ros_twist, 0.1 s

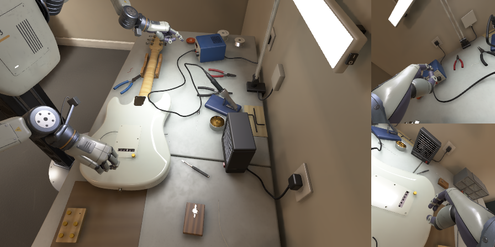R 464 -192 123, 0 0 -100, 100 9 0, 16, tips 15 31 124, 23 62 125, 6 63 125, -10 40 66, -22 39 59. L 430 465 138, 32 19 -93, -79 -48 -37, 0, tips 33 -78 94, 29 -110 121, 5 -40 64, -10 -37 59, -22 -37 54. Base. Camera 791 -405 716, -19 58 -79, 95 31 0

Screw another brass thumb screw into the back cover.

right_twist: {linear: {x: -0.041, y: -0.066, z: 0.000}, angular: {x: -0.02, y: 0.01, z: 1.25}}
right_gripper: {position: 0.017}
right_thumb: {thumb_x: 0.000, thumb_y: 0.000, thumb_z: 0.000}
right_index: {index_x: 0.000, index_y: 0.000, index_z: 0.000}
right_middle: {middle_x: 0.000, middle_y: 0.000, middle_z: 0.000}
right_ring: {ring_x: 0.000, ring_y: 0.000, ring_z: 0.000}
right_little: {little_x: 0.000, little_y: 0.000, little_z: 0.000}
left_twist: {linear: {x: 0.000, y: 0.000, z: 0.000}, angular: {x: 0.00, y: 0.00, z: 0.00}}
left_gripper: {position: 0.000}
left_thumb: {thumb_x: 0.000, thumb_y: 0.000, thumb_z: 0.000}
left_index: {index_x: 0.000, index_y: 0.000, index_z: 0.000}
left_middle: {middle_x: 0.000, middle_y: 0.000, middle_z: 0.000}
left_ring: {ring_x: 0.000, ring_y: 0.000, ring_z: 0.000}
left_little: {little_x: 0.000, little_y: 0.000, little_z: 0.000}
cmd_vel: {linear: {x: 0.000, y: 0.000}, angular: {z: 0.00}}
